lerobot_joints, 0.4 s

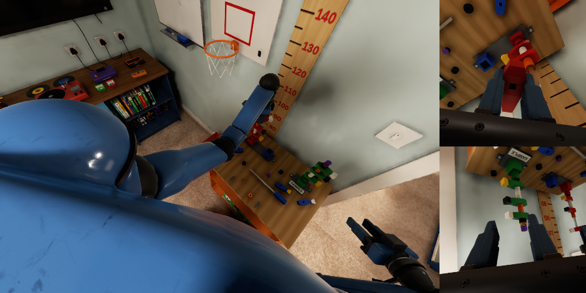R joints 62 -8 141 56 -112 -52, 353 -365 1028, 71 29 -64, -38 93 0, 42. L joints -11 43 77 0 -113 -52, 663 98 1012, 12 -3 -99, 89 45 10, 27. Torso joints 682. Base. Camera 91 32 1593, 47 25 -85, 47 -88 0
{"right_j1.pos": 61.9, "right_j2.pos": -8.2, "right_j3.pos": 141.3, "right_j4.pos": 55.6, "right_j5.pos": -112.2, "right_j6.pos": -51.7, "right_grip.pos": 45, "left_j1.pos": -11.4, "left_j2.pos": 42.9, "left_j3.pos": 77.5, "left_j4.pos": 0.1, "left_j5.pos": -113.2, "left_j6.pos": -52.0, "left_grip.pos": 29, "t1.pos": 681.6, "forward.pos": 0.0, "left.pos": 0.0, "turn_left.pos": 0.0}

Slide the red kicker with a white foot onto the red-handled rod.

{"right_j1.pos": 61.9, "right_j2.pos": -8.2, "right_j3.pos": 141.3, "right_j4.pos": 55.6, "right_j5.pos": -112.2, "right_j6.pos": -51.7, "right_grip.pos": 45, "left_j1.pos": -10.9, "left_j2.pos": 48.5, "left_j3.pos": 68.9, "left_j4.pos": 0.0, "left_j5.pos": -112.5, "left_j6.pos": -69.3, "left_grip.pos": 0, "t1.pos": 681.5, "forward.pos": 0.0, "left.pos": 0.0, "turn_left.pos": 0.0}
